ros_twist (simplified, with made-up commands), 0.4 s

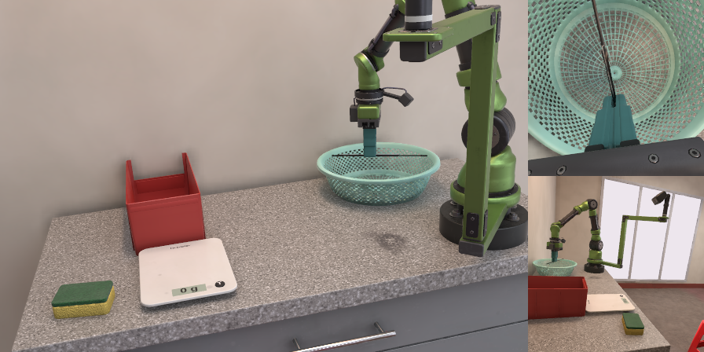R 299 -133 101, 0 0 -100, -32 95 0, 3. Camera -221 1122 540, 52 -78 -34, -84 -53 -7

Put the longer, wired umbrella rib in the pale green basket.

twist: {linear: {x: 0.001, y: 0.000, z: -0.108}, angular: {x: 0.00, y: 0.00, z: 0.00}}
gripper: {position: 0.005}
